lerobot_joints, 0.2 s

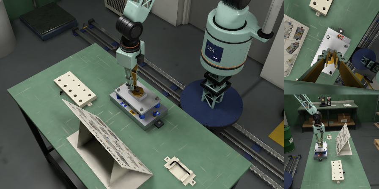R joints 3 38 108 0 34 69, 764 -36 154, 0 0 -100, -95 -32 0, 18. Torso joints 167. Base. Camera 1390 741 1198, -44 -50 -75, -74 67 -1
{"j1.pos": 2.7, "j2.pos": 38.1, "j3.pos": 108.1, "j4.pos": -0.4, "j5.pos": 33.9, "j6.pos": 68.9, "grip.pos": 10, "t1.pos": 166.5, "forward.pos": 0.0, "left.pos": 0.0, "turn_left.pos": 0.0}

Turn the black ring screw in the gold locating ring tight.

{"j1.pos": 2.5, "j2.pos": 38.3, "j3.pos": 107.7, "j4.pos": -0.5, "j5.pos": 34.0, "j6.pos": 48.7, "grip.pos": 10, "t1.pos": 166.5, "forward.pos": 0.0, "left.pos": -0.1, "turn_left.pos": 0.0}
